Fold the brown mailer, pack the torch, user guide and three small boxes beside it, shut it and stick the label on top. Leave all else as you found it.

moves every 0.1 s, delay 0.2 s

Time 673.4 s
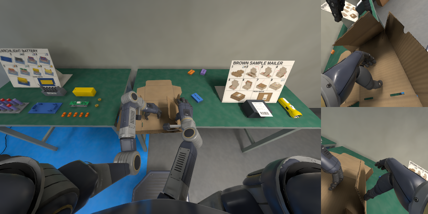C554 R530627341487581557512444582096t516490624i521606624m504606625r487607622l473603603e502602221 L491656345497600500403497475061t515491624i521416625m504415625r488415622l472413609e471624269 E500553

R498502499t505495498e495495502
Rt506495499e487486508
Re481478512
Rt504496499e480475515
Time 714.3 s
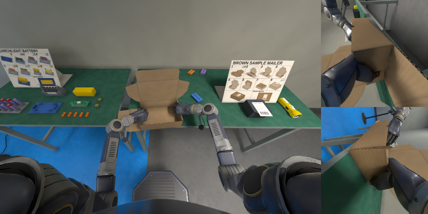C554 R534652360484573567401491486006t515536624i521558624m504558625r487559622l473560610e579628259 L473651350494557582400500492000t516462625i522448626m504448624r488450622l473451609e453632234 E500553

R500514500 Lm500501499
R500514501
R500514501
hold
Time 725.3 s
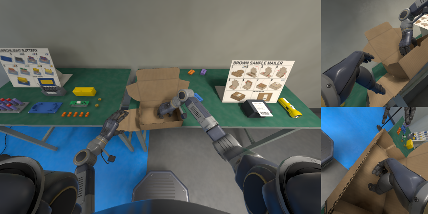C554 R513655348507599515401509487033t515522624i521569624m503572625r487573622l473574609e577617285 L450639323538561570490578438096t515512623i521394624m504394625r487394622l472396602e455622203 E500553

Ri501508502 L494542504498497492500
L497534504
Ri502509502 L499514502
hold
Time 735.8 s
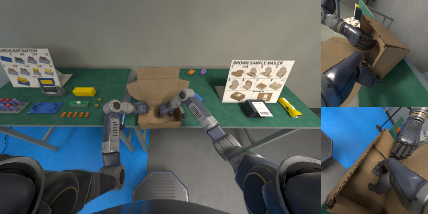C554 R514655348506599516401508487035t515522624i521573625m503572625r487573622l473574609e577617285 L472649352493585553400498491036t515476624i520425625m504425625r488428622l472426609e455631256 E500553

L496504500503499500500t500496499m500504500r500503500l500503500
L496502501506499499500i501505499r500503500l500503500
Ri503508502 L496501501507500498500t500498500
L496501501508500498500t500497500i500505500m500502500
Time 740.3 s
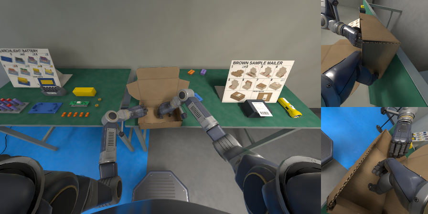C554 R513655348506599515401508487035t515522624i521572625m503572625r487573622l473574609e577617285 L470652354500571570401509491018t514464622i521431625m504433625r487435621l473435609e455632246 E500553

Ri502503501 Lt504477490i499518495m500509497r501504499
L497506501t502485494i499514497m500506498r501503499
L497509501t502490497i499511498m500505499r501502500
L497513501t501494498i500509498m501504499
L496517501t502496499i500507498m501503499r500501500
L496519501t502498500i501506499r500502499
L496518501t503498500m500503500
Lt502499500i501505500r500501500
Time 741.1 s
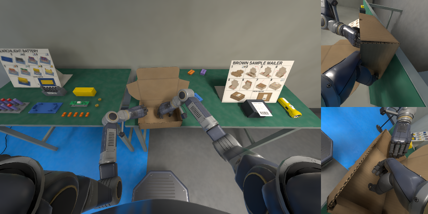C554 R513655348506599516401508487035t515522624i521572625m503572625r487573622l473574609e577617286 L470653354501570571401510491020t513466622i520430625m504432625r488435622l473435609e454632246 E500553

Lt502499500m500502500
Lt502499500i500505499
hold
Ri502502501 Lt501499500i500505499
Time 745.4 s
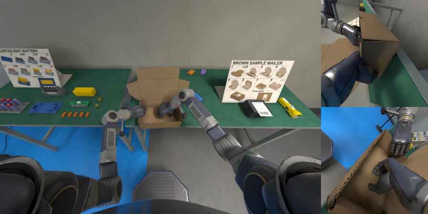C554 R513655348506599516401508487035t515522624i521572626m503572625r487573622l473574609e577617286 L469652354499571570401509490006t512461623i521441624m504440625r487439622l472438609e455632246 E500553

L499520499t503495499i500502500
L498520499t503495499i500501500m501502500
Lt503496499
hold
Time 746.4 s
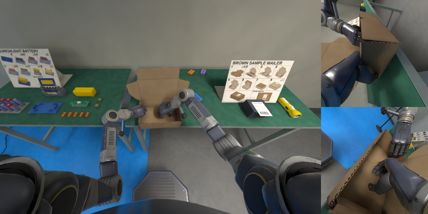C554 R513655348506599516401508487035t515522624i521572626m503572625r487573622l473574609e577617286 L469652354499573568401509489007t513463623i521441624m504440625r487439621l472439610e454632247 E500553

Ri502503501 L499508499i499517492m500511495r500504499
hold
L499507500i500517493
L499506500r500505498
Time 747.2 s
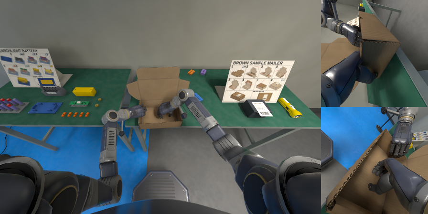C554 R513655348506599515401508487035t515522624i521571625m503572625r487573622l473574609e577617285 L469652354499573569401508490003t513461623i522443624m503442625r487440621l473439609e455632246 E500553

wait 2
L499507499t505472487i498513495m501508497r501503499l499502499
L499510499t504480492i498508497m501505498
Ri501504501 L499512499t503485494i499505498m501504498r500502500l500502500
L499514500t503488496i500504499m501503499r500501500l500501500
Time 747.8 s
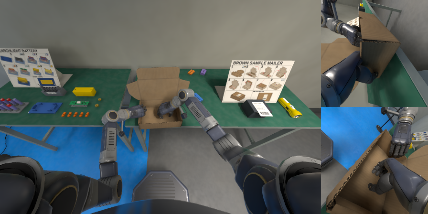C554 R513655348506599515401508487035t515522624i521572625m503572625r487573622l473574609e577617285 L469652354499572569401508490004t513461623i521443624m503442625r488440621l472439609e455632246 E500553

L498516500t503491497i500503499l501501500
Ri502504501 L498518499t503492498i500502499m500502499l500502500
Lt503494498i500501499
Lt503495499i500501500l500501500
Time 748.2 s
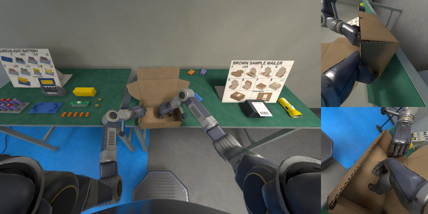C554 R513655348506599516401508487035t515522624i521572625m503572625r487573622l473574609e577617286 L469653354499572569401509489005t512462623i521443624m504441625r488440622l472439609e455632247 E500553

Lm500501500l500502499
Lt503495499i500501500
Ri502503501 Lt503495499
Lt503496499i500500499l501501500
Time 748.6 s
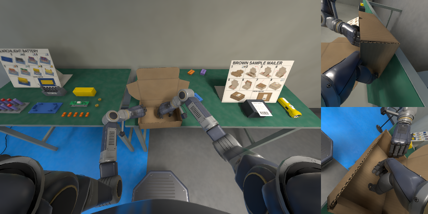C554 R513655348506599516401508487035t515522624i521572625m503572625r487573622l473574609e577617286 L469653354499573569401509489007t512463624i521443624m504441625r488440622l472439609e454632247 E500553

R501506499 L498516500502501501500t504492498i500502499m500502499
R504489500 L498512500502502503500t505480492i500508497m501505497r500503499
R505469502e508489512 L498507500502502505500t506468484i499515494m501509496r500505498l500502499
R505453505i500499500 L498503500502501506500t507465481i499517493m501510495l500503499
R506450503i499497499 L498499500502501506500
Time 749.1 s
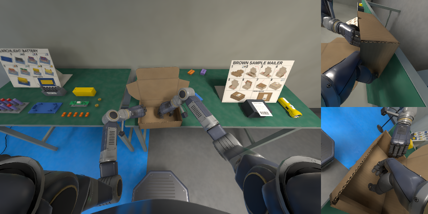C554 R515649348508599515401510487036t515522624i523575626m503572625r487573622l473574609e578614287 L469653354497573568401505490004t513461623i521443624m504442625r487441621l473440609e455632247 E500553

R506450502 Li499518492m500511495l500501500
R505454501i499498499
R503472500 L500500498t505470484i500517493m500509496
R501491500 Lt506467482i501519492m501510496l500501500
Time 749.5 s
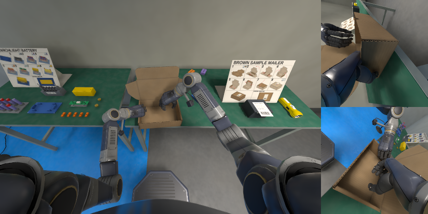C554 R518627349508598515401510487035t515522624i522572625m503572625r487573622l473574609e581607294 L469652353494573568400500491003t514461623i518442624m504442625r487442621l472441609e455632246 E500553

hold
Lt504473487i500515494m500508497r501502499
Lt504475488i503514494
Lt505471485i503516493m500509496l500501500
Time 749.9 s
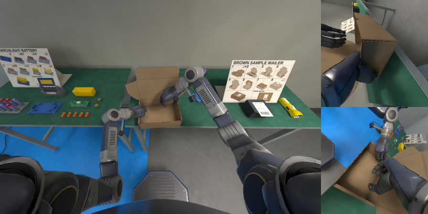C554 R518625349508599515401511487035t515522624i521572625m503572625r487573622l473574609e581606295 L469652353494573569400500491004t513461623i518442624m504442625r488442621l472441609e455632246 E500553

Lt505468483i501518492m501510495
R499500498 Lt505466481i500519492
Ll500502500
R500500498
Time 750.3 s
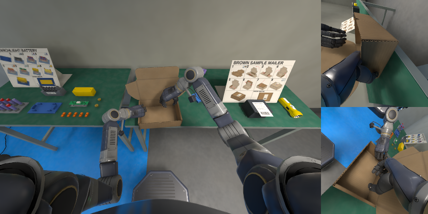C554 R518625349508599515401511487035t515522624i521572625m503572625r487573622l473574609e581606295 L469652353494573569400500491003t514461623i520443624m505442625r488441621l472442609e455632246 E500553

hold
hold
B503500500
B513499500
B525499500
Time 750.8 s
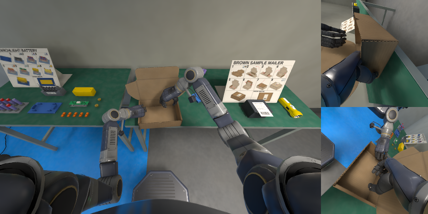C554 R518625349509599515401511487035t515522624i521572625m503572625r487573622l473574609e581606295 L469652353494573568400500491003t514461623i518443624m505442625r488442621l472442609e455632246 E500553

B537498500
B544498500
B548498500
B546498499
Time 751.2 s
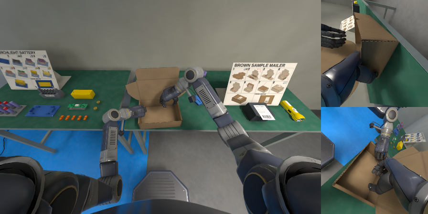C554 R518625350509598515401511487035t515522624i521572625m503572625r487573622l473574609e581606299 L469652354494572569400500491003t514461623i518443624m505442625r488441621l472442609e455632250 E500553

Lt504466482i501519491r500502500l501503499 B540498499
B530499500
B518499500
Li504520490r500503499
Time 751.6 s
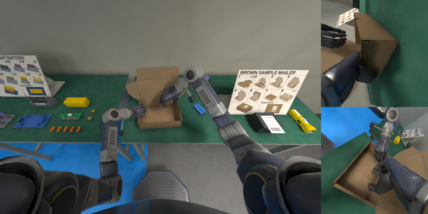C554 R518626348508599515401510487035t515522624i521572625m503572625r487573622l473574609e581606293 L469652352494573568400500491003t513461623i516443624m504442625r488442621l472443609e455632244 E500553

hold
hold
Lt504466481l500501500
hold
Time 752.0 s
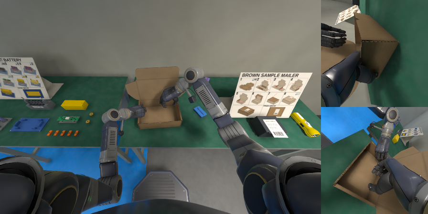C554 R518625348508598515401511487035t515522624i521572625m503572625r487573622l473574609e581606295 L469652353494573568400500491003t513461623i516443624m504443625r488442621l472443609e455632246 E500553

hold
hold
hold
hold
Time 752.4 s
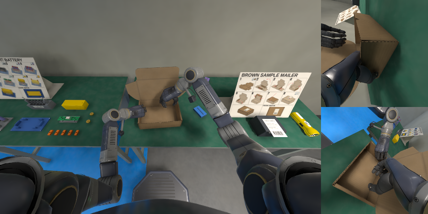C554 R518625349508599515401511487035t515522624i521572625m503572625r487573622l473574609e581606295 L469652353494573568400500491003t513461623i517443624m504443625r488442621l472443609e455632246 E500553

hold
R520499491502511503500t500493500i500507500m501507500r500507500l500507500 L501499511500502500500r500502500l500503499
R540498483503522506500t500485500i500515500m501516500r501514500l500515500 L502499523500503500500
R548497479504526507500t500477500i500523500m500520500r501517501l500517499 L503499527501504500500
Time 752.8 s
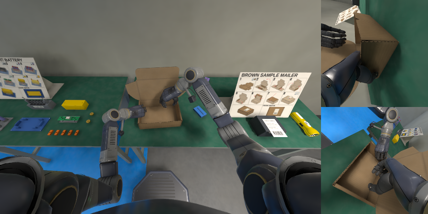C554 R521625348508598516401509493037t515521624i521573625m504573625r487574622l473576609e583608292 L469652355494573568400500492003t513461623i517443624m504443625r488442621l472443609e455632248 E500553

R548497479504527507500t500478500i500521500m500521500r500520500l500515497 L503499526501504500500
R547497479504527507500r500514499l500510496 L501499526501504499500
R546498480503526506500l500507497 L501499525501503499500t502473488i503517493m500507497l500501500
R546498480503526506500 L500499515501502500500t500490497i501505498m500502499r500501500
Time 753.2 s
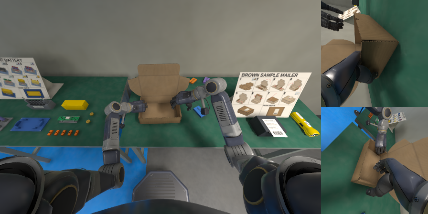C554 R539624341504598519404498528083t514498625i521597626m504595625r488594623l473594607e586622268 L470652366498573568400499497003t513461623i517443624m504443625r487442622l471444609e454629262 E500553

R546498480504526506500r500501500l499503499 Lt500501500i499499500m500499500r500499500l500499500
R547498479504526506500 Lt500502500i499498500m500498500r500498500l500498500
R547498479503526506500 Lt500503500i499497500m500497500r500496500
R547498479503526506500 L500500499t500503500i499496500m500496500r500495500l500495500
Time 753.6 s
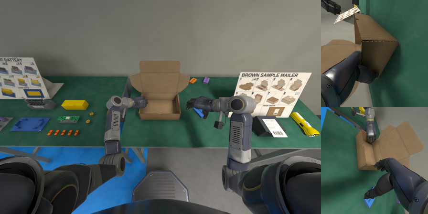C554 R560623333502597523423486563090t514494624i521599625m504599625r488600621l472599605e576630250 L470652371499573568400499500007t513463624i517442624m504441625r487442622l471443609e454628266 E500553

R547498480503527506500 Lt501513500i500489501m500490500r500490500l500488500
R546498480504527507500 Lt501511500i501490501r500490500
R546498480504526507500 L500496499t501509500i504493501r500493500l500491500
R546498480503526506500 L500474499t501503500m500498500l501495500
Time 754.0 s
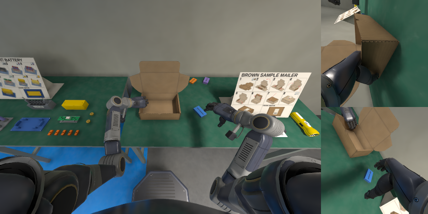C554 R581622325502596528456476587090t514494624i521599625m504599625r488600622l472599605e564632242 L470652371499573568400499500022t514471624i516435625m504434625r487434622l471434609e454628266 E500553

R547498480503526506500 L500450498500500499500t501504500i503497500m500496500r500497500l501494500
R547498479504526506500 L503445491497500497500t501511500i501488500m500488500r500489500l501488500
R543498481504524506500 L507454481492500494500t500515500i501485500m500485500r500487500l501488500
R526499488502515504500 L512470469486500490500r500488500
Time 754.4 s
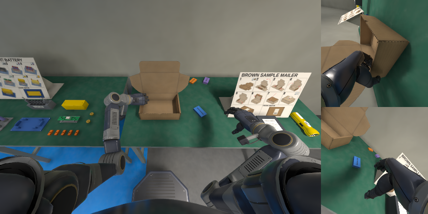C554 R601622317504595532496468595090t514494624i521599625m504599625r488600622l472599605e559632241 L470638370500573568400501500034t515478624i520429625m504428625r487428622l472426609e454626270 E500553

L515486458481500486500
R500499499 L517494453479500484500l500497500
R498499499500500499500 L518495452479500484500l499497500
R499499499 L518496452479501484500
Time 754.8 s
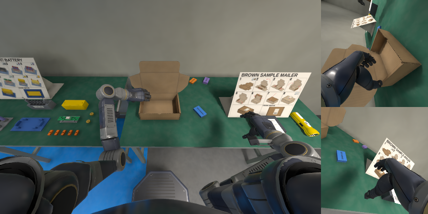C554 R611621313505594534515466593090t514494624i521599625m504599625r488600622l472599605e558632241 L478627353516587547402520497062t515492624i521415625m504415625r487414622l473414609e455627268 E500553

L518496452478501484500
L518497452478501484500
L517497455480500485500
L510498472487500491500
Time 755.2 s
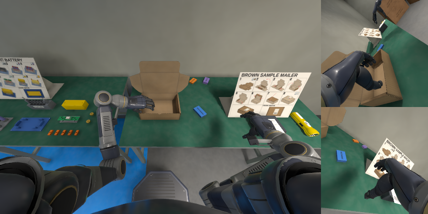C554 R611621313505594534515466593090t514494624i521599625m504599625r488600622l472599605e558632241 L486626334536591523408539490062t515492624i521415625m504415625r487414622l472412609e456630259 E500553

L503499490
hold
hold
hold
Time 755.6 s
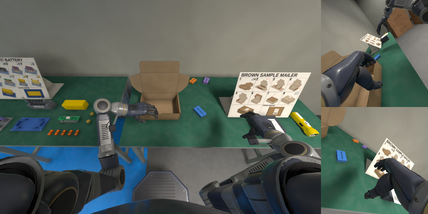C554 R611621313505594534514466593090t514494624i521599625m504599625r488600622l472599605e558632241 L490625324546589509413547483062t515492624i521415625m504415625r487414622l472412609e456631255 E500553

hold
R499498499 L500500498
hold
R499499499
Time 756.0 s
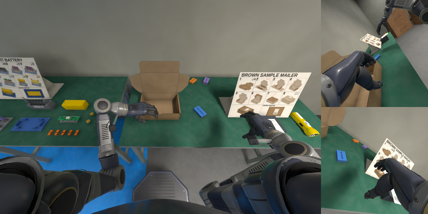C554 R611621313505594534514466593090t514494624i521599625m504599625r488600622l472599605e558632241 L490625324546589509413547483062t515492624i521415625m504415625r487414622l472412609e456631255 E500553

L499499499
L499499499500500499500
hold
B500497501
B499492502
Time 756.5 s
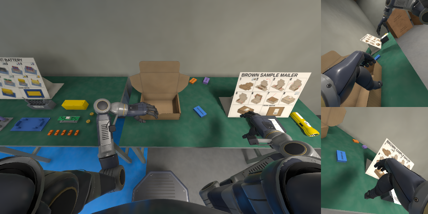C554 R611621313505594534514466593090t514494624i521599625m504599625r488600622l472599605e558632241 L490625324546588509413547483062t515492624i521415625m504415625r487414622l472412609e456631255 E500553

R501500499 B499487503
B499482504
B498476505
B497471506
